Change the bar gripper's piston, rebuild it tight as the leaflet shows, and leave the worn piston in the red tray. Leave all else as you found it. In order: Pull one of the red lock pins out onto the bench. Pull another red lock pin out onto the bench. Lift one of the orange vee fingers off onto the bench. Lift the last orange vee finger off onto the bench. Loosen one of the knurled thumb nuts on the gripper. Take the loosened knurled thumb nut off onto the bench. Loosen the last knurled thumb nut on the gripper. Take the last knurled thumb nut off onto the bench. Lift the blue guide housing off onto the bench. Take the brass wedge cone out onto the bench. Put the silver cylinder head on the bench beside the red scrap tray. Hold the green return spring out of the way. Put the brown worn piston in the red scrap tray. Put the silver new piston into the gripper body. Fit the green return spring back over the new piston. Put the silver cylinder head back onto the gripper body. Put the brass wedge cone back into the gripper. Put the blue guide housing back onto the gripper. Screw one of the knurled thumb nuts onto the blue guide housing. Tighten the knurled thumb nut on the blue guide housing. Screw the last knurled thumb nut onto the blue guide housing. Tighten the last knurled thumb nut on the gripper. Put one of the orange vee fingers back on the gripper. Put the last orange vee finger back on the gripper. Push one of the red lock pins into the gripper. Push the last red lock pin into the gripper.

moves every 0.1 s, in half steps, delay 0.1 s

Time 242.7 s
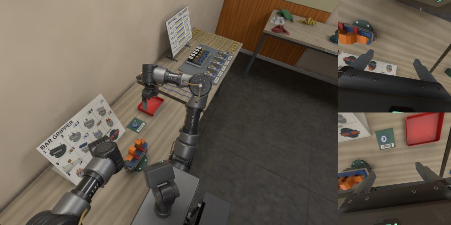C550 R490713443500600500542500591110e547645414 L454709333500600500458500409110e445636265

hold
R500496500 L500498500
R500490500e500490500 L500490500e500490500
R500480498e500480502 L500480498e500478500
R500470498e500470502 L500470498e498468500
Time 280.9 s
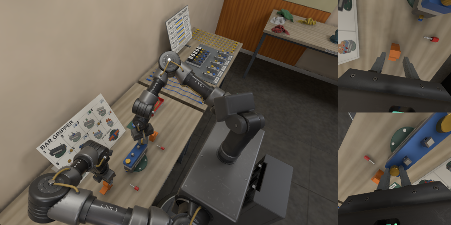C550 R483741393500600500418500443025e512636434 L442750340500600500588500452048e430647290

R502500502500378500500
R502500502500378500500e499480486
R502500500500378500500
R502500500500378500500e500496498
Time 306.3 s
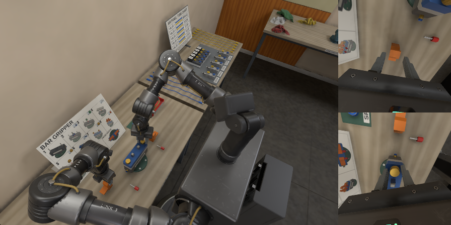C550 R483740393500600500597500475034e512634433 L442750340500600500588500452048e430647290

R500500500500620500500e501514508
R500500500500620500500
R500500500502618500500
R500500500500618500500
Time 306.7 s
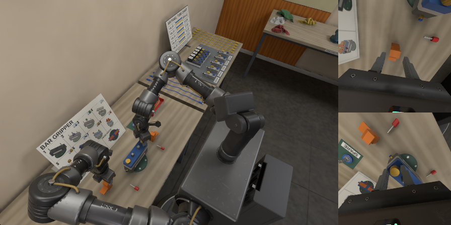C550 R483740393500600499551499414034e512638436 L442750340500600500588500452048e430647290

R500500500500620500500
R502500500500620500500e500510504
R502500500500620500500
R500498500500620500500
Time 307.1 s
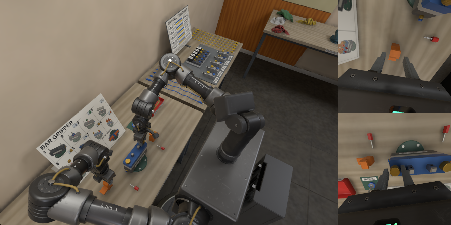C550 R483740393500600500455500411034e513642438 L442750340500600500588500452048e430647290

R500500500500620498500
R500500500500620498500
R500500500500620500500e500514504
R500500500500620500500e500500500
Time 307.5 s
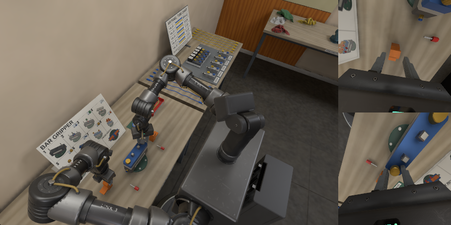C550 R483740393500600500405500468034e513646440 L442750340500600500588500452048e430647290

R502500500500620500500e500488496
R500500498500620498500
R500500498500618498500
R500500500500620500500e500498500
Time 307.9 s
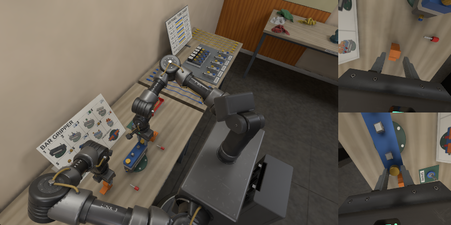C550 R483740393500600500416500554034e513646439 L442750340500600500588500452048e430647290

R500500502500612500485e500486496
R500498500500578500500
hold
R500500500500466500500
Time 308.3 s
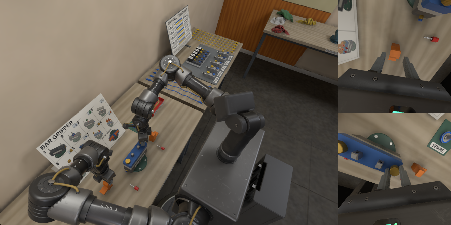C550 R483740393500600500483500599025e513645439 L442750340500600500588500452048e430647290

R500498500500410500500
R500498500500384500500e500480494
R500500500500378500490
R500500500500378500500e499478492
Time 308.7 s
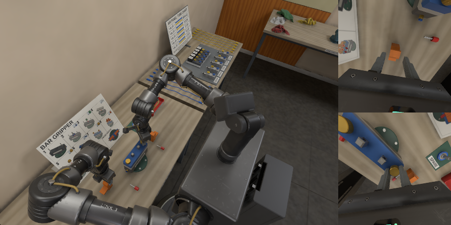C550 R483740393500600500441500581025e513644438 L442750340500600500588500452048e430647290

R500500500500380500500
R500498500500378500500
R500498500500378500500e499480492
R500498500500378500500
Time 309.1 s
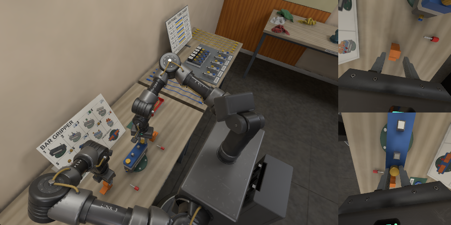C550 R483740393500600500401500515025e512640437 L442750340500600500588500452048e430647290

R502498500500378500500e499478490
R502498500500380500500
R502500500500378500500
R502500500498380500500e501480492
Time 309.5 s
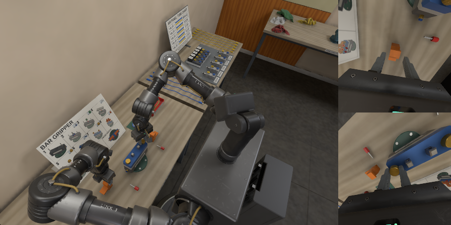C550 R483740393500600500435500424025e512636434 L442750340500600500588500452048e430647290

R502500500500378500500
R502498500500378500500
R502498502500380500500e499482486
R502498502500380500500
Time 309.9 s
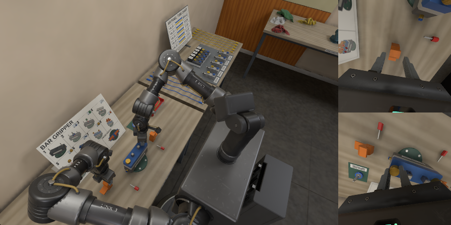C550 R483740392500600500519500402025e512632432 L442750340500600500588500452048e430647290

R502498502500380500500
R502498502500378500500e500498500
R502498502500378500500
R502498502500380500500e502498502 L502500502
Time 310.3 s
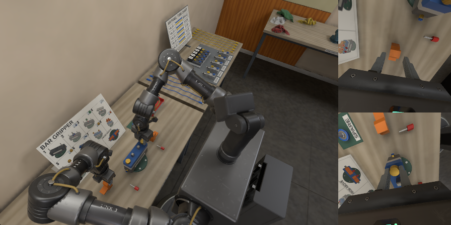C550 R483740392500600500583500444025e512629430 L442750340500600500588500452048e430647290

R502498502500380500500e502504504
R500498502500380500500
R500496502500386500500
R500496502500414500500
